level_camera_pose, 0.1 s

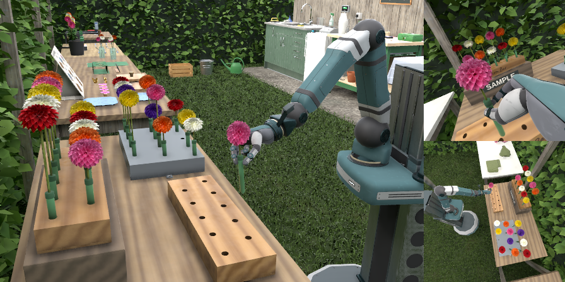R 80 418 1014, -26 47 -84, -96 0 29, 2, tips 16 35 124, 16 59 125, 7 45 62. Base. Camera 581, 0 34 94, 100 -1 0
R520604504474547416404500529002t500500500i500500500m500500500 B500500500

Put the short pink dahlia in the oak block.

R522610490481547414402501522000t501507498i501492498
